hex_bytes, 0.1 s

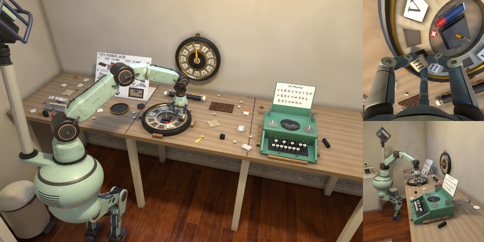R -27 1015 1409, -4 100 2, -18 -3 98, 29, tips 0 -25 147, 14 8 144, -22 14 147. Base. Camera 1858, -1 60 80, 100 2 0

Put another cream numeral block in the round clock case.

7F9800823800800800E60800800800800800800800800800800800800
